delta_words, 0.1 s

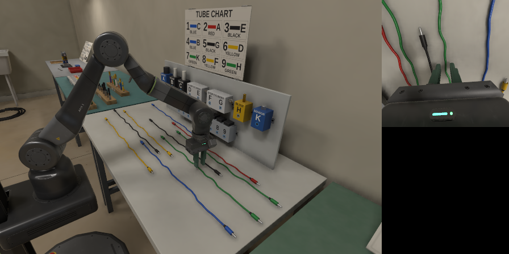R 44 531 720, 0 100 0, -85 0 -53, 22. Base. Camera 1422, 1 45 89, 100 -1 0

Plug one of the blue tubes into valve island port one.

R left 17 up 18 away 30 tipaway 1 cw 1 tipleft 1 B500500500
